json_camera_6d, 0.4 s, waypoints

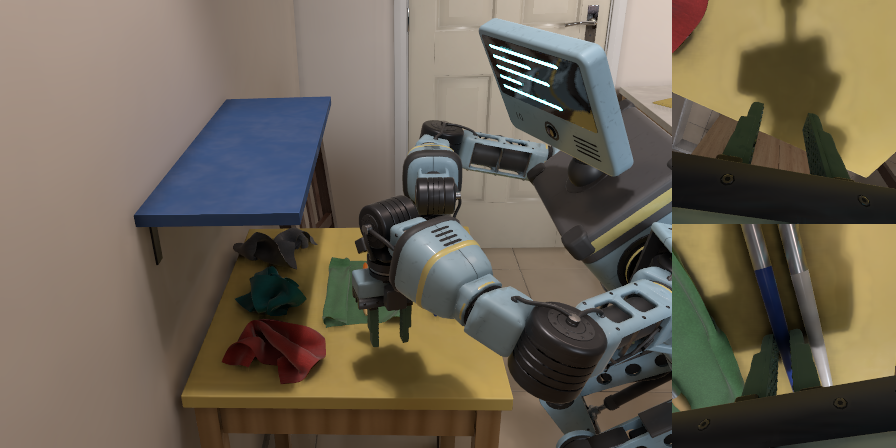R 193 136 1304, 4 90 43, 100 -1 -8, 13. L 88 185 1083, 4 90 43, 98 -12 17, 40. Base. Camera 715, -5 -90 -44
{"right": {"position": [0.193, 0.136, 1.304], "rotation": [0.064, -0.429, 0.901, 0.997, -0.011, -0.076], "gripper": 0.013}, "left": {"position": [0.088, 0.185, 1.083], "rotation": [-0.202, -0.413, 0.888, 0.979, -0.120, 0.167], "gripper": 0.040}, "base": [0.000, 0.000, 0.000]}

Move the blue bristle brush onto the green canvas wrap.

{"right": {"position": [0.185, 0.119, 1.296], "rotation": [0.064, -0.429, 0.901, 0.997, -0.011, -0.076], "gripper": 0.010}, "left": {"position": [0.088, 0.185, 1.083], "rotation": [-0.202, -0.413, 0.888, 0.979, -0.120, 0.167], "gripper": 0.040}, "base": [0.000, 0.000, 0.000]}
